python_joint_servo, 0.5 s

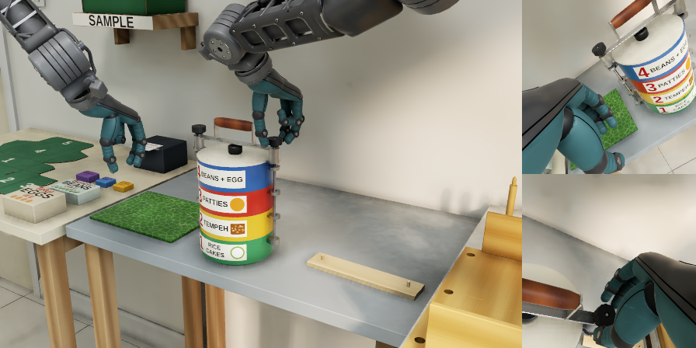R joints -39 31 -65 119 -61 -81 99, 64 -88 1013, 0 0 -100, 94 -33 0, 33, tips 15 23 125, 24 71 125, 6 71 125, -10 40 66. L joints -37 43 -85 104 -74 -77 116, -100 140 972, 0 0 -100, -100 0 0, 34, tips 15 -23 124, 24 -71 125, 6 -71 125, -10 -40 66. Torso joints 676. Base. Camera -814 -603 1294, 80 50 -33, 53 -85 0
right.servo_j([-0.672, 0.541, -1.131, 2.084, -1.071, -1.411, 1.727])
right.gripper.move(0.033)
right.move_thumb(0.015, 0.023, 0.125)
right.move_index(0.024, 0.071, 0.125)
right.move_middle(0.006, 0.071, 0.125)
right.move_ring(-0.010, 0.040, 0.066)
left.servo_j([-0.644, 0.753, -1.480, 1.824, -1.297, -1.350, 2.029])
left.gripper.move(0.034)
left.move_thumb(0.015, -0.023, 0.124)
left.move_index(0.024, -0.071, 0.125)
left.move_middle(0.006, -0.071, 0.125)
left.move_ring(-0.010, -0.040, 0.066)
torso.move(0.676)
base.move(0.000, 0.000, 0.000)

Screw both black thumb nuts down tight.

right.servo_j([-0.607, 0.676, -1.206, 2.136, -1.061, -1.275, 1.573])
right.move_thumb(0.015, 0.023, 0.124)
left.servo_j([-0.671, 0.741, -1.454, 1.878, -1.293, -1.420, 2.040])
left.move_thumb(0.015, -0.022, 0.124)
